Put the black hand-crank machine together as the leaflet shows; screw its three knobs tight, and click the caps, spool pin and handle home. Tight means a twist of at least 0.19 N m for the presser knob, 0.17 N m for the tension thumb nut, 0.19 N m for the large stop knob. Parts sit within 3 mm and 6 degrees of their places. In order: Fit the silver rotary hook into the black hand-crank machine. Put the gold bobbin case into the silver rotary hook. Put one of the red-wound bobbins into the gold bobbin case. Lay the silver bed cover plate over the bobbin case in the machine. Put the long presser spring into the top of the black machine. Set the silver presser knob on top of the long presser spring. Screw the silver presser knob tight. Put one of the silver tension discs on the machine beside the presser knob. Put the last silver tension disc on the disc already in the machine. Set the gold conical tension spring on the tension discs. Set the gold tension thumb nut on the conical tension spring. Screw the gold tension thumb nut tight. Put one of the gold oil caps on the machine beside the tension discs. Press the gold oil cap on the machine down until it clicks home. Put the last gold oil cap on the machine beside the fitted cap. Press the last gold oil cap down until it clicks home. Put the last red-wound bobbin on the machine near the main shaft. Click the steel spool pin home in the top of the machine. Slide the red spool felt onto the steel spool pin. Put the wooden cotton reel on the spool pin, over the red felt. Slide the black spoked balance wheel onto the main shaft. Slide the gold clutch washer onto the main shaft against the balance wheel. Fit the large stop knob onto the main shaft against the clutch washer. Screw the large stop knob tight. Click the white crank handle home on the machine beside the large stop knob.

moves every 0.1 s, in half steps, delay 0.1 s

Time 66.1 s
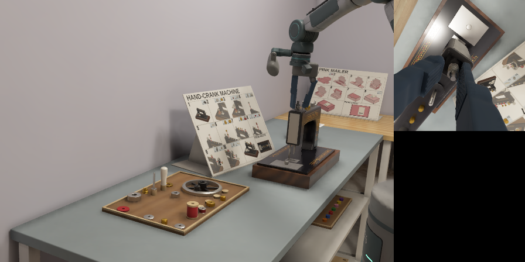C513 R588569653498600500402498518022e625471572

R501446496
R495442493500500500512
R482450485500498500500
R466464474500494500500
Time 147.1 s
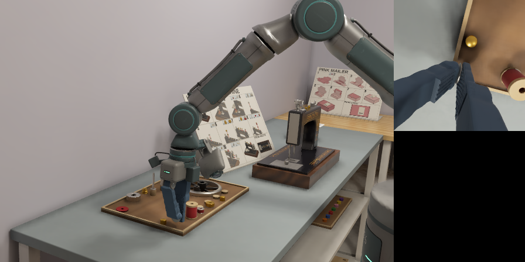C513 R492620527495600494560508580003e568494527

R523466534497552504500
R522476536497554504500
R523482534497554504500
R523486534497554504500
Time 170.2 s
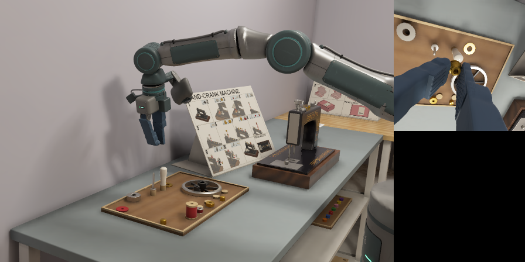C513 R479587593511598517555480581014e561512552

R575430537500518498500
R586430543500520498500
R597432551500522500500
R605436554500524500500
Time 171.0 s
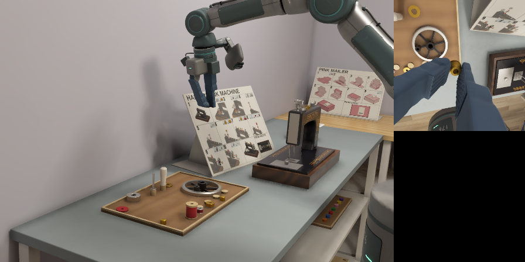C513 R519563615516598512579480558014e588483559

R614464558500528498500
R616468560500528498500
R616472560500528498500
R616474560500528498500
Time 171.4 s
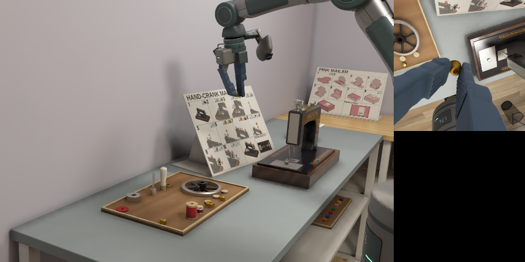C513 R543556629518598508589480540014e601475562

R618476560500526498500
R618480560500524498500
R618486560500524500500
R617490562500522500500
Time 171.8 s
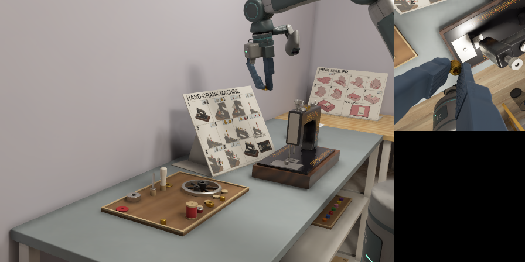C513 R567553642519598504595480523014e613472566

R617494562500520498500
R612500559502516498500
R601510551502512498500
R586518543500510498500
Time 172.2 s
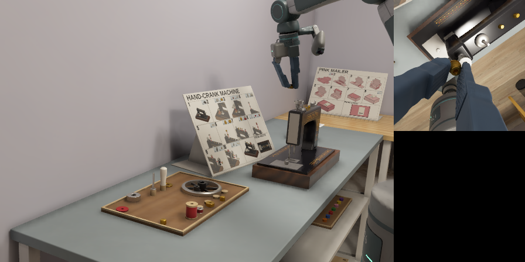C513 R590553655520598502597480511014e621472571

R565528533500506498500
R547534524
R527532511
R512526502
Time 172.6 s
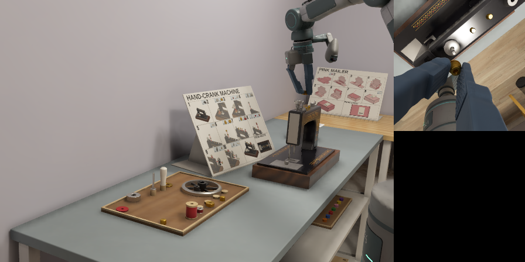C513 R600560661520598501598480509014e624474576

R504514499
hold
hold
hold
hold
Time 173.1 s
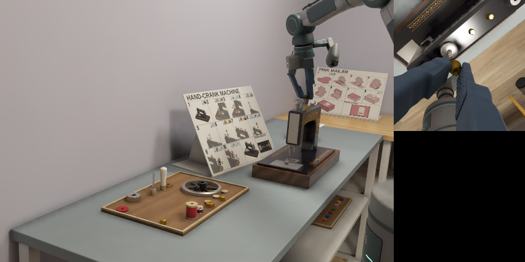C513 R601563661521598501597479509014e624474576

hold
R500498498
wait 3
R500496498
R498496500
R497498504
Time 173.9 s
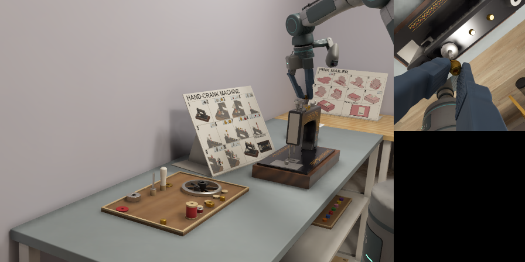C513 R600563661521598501597479509014e624474576

R497500508498500500500
R499500508
R499502504
R500504500
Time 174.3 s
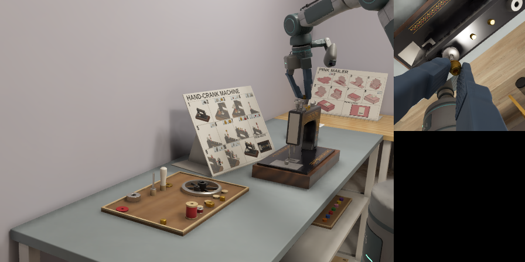C513 R599563663521598500597479509014e623476578

R500506500
R500508498500500498500
R502508498
R503508496500500500500
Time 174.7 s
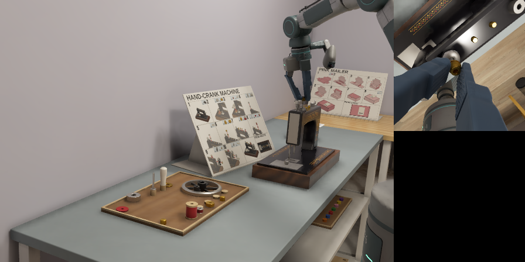C513 R599565663522598500597478509014e622476579

R502496498
hold
hold
hold
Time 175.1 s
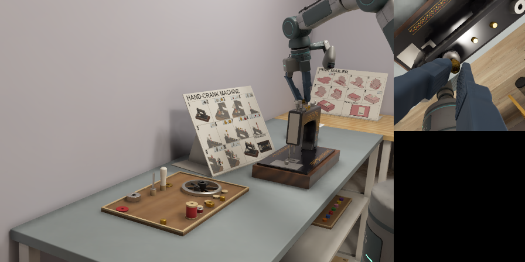C513 R599565663521598500597479509012e622477579

hold
hold
R501498496500500500509
hold
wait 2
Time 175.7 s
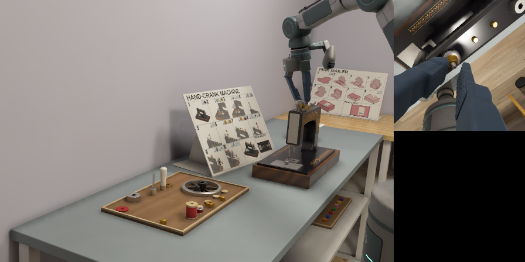C513 R599565663521598500597479509021e622477579

R504496499
R504494499
R505486497
R501474496
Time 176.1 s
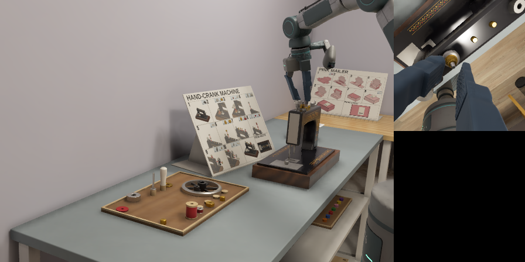C513 R599565663521598500597479509021e622477579

R496464489500500500512
R484462477
R470470461
R457484444
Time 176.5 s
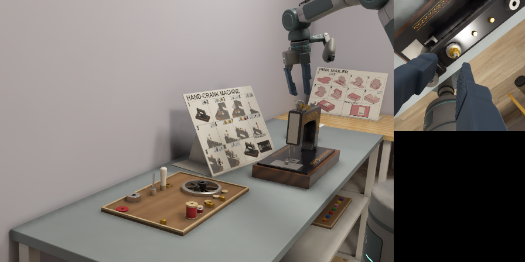C513 R596558659521598500597479509033e622474575

R445500430
R433516416500502500500
R424528408
R420536406500502500500
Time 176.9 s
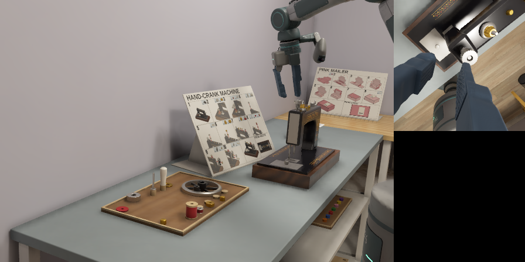C513 R582561643522598500597478508033e618470566

R422542406500502500500
R422546406500502500500
R424548406
R424550406500502502500
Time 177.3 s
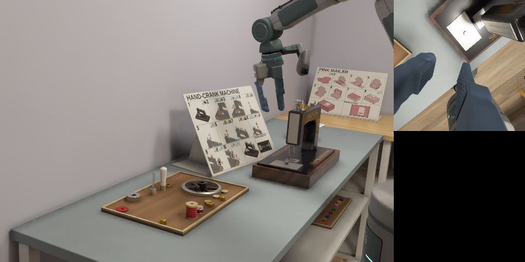C513 R565571623523597501597477507033e611470560

R426552409500504500500
R426556411
R426558411
R428558411500502502500
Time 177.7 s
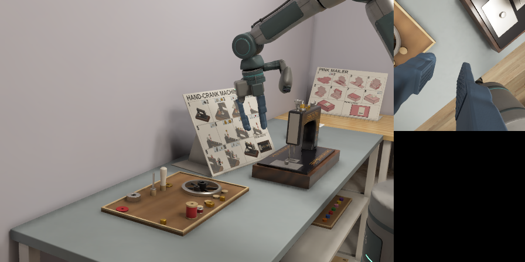C513 R549583604524597501597476505033e601473555

R427560413
R429564413500502500500
R429566415500502500500
R431568415500502502500
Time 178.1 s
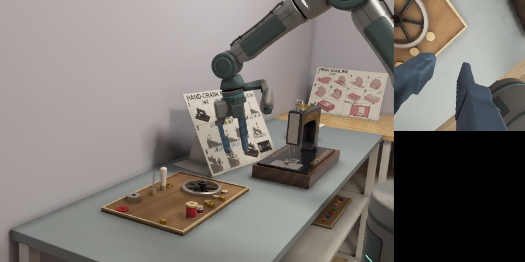C513 R536595588524597501597476504033e592477552

R434570420
R441572427500502502500
R449572441
R463566457
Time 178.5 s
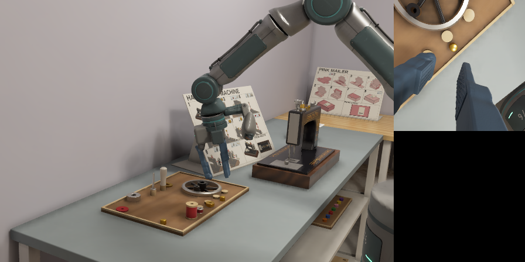C513 R521612571524597501597476502033e576489546

R476556472
R490540486
R499526496
hold
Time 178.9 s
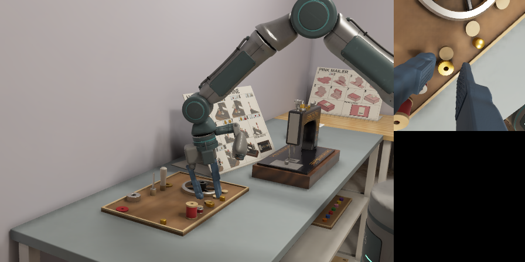C513 R518622567524597501597476502033e570495546

hold
hold
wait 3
R500498500
hold
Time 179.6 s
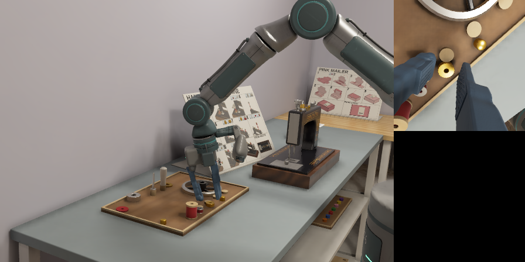C513 R518622567523597501597477502033e570495546

R502498500
hold
hold
R499484494500502510497
R496474487500504522500
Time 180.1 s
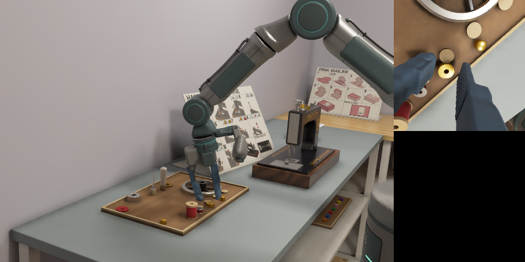C513 R518622568523597501597477502033e570495546

R496474477499504532500
R495488471499506532500
R496504477500504522500
R498514488
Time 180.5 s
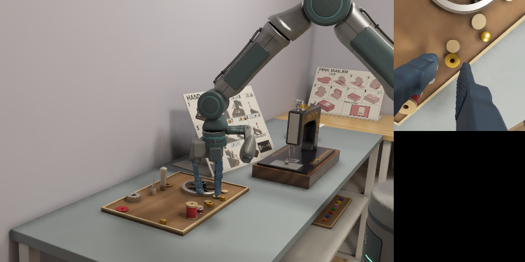C513 R516619563502600500600498499030e578485543

hold
R500502500
hold
hold
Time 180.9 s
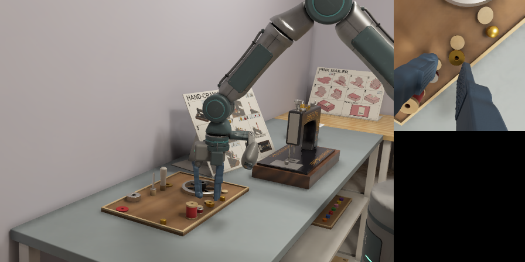C513 R516621562500600500600500499030e578486543

R495504507500500500483
R487508516
R489514514
R494516509
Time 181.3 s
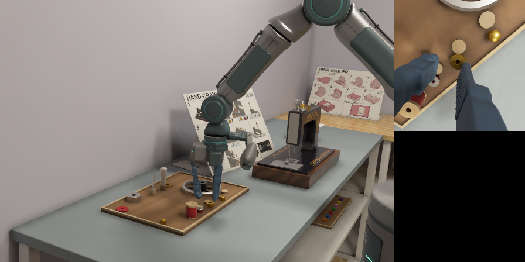C513 R515622564500600500600500499023e576488544

R500516502
R500510500
R500504498
hold
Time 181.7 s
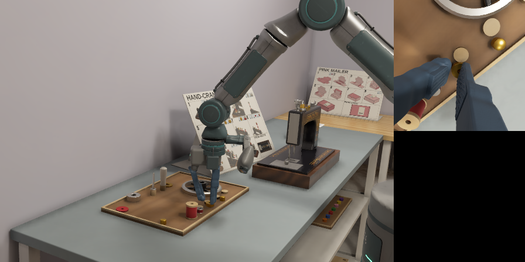C513 R514625565500600500600500499013e575490546

hold
R491504494
R481504493
R476504496
R477502502
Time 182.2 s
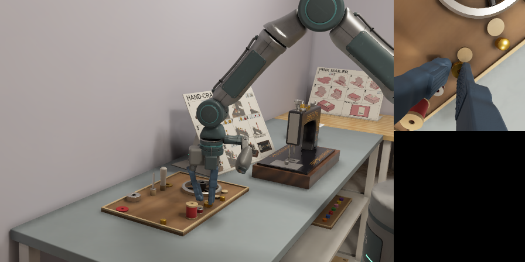C513 R511625565500600500600500499013e573491545

R485500504
R496494501500502500500
R502484498500510500500
R507474497500520498520
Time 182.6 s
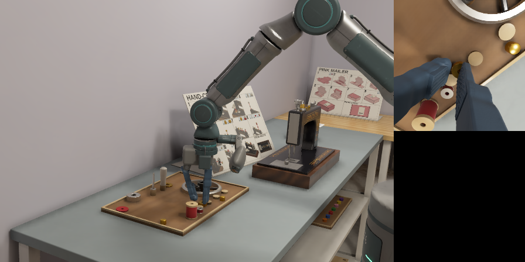C513 R509624565501600500600499497013e573492545

R511474496499534496500
R515482492499546494500
R520490491497552491500
R520496491497550491500
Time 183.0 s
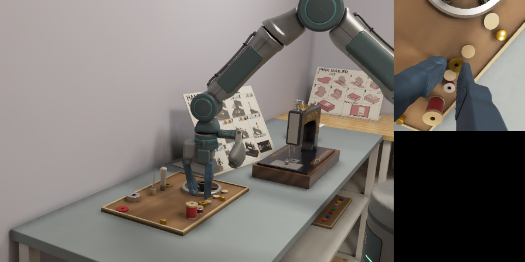C513 R511620564504600499596496471033e574490545

R515504494499536496500
R509512495500520498500
R505510497
R502504498
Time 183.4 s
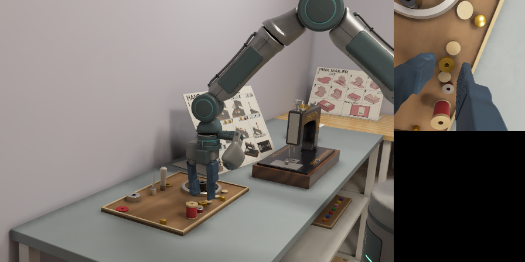C513 R513622563507600497586492450033e574491545

hold
hold
R498508500
R494518499
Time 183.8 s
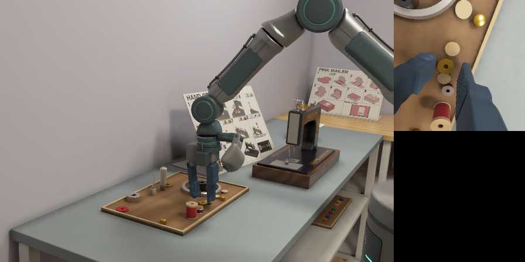C513 R513623563507600497586493450033e574491545

R496522497498500500500
R498516498
R500510500
R500506500500500500493
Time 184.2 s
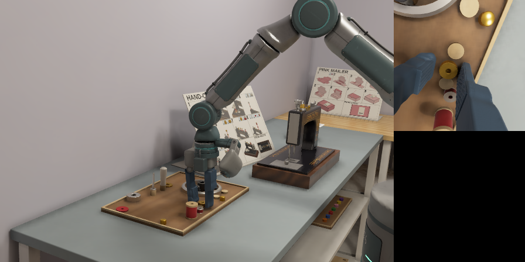C513 R512627563507600496586492450033e571495546

R500504500
R500504500
hold
hold
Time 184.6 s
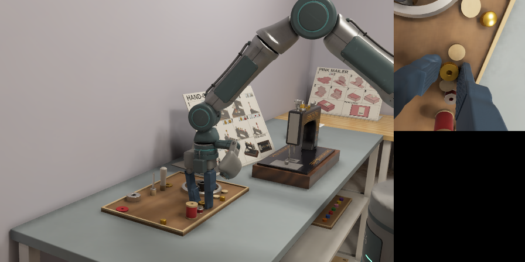C513 R512628563507600496586492450026e570495546

R500504500500500502494
hold
hold
R500504500502498500500
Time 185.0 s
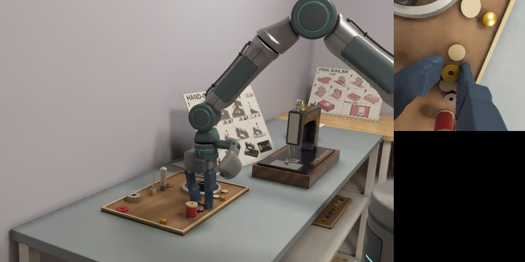C513 R512628563507600496586492450023e570495546

hold
hold
R500488500
R502472500
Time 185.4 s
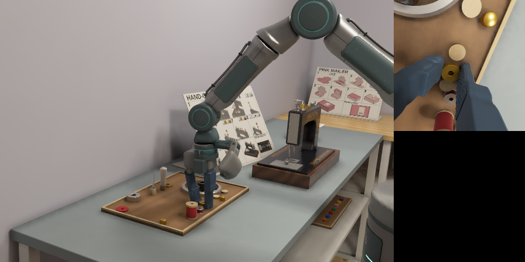C513 R512627564507600496587492450023e571495546

R506446501500502500500
R509424506500504500500
R514412512500506500500
R521412522500506500500
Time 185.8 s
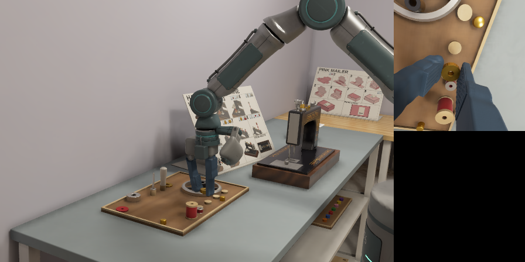C513 R513614565507600496585492448023e577487545

R531414532500508500500
R538412541500510500500
R550410555500512500500
R560412567500514500500
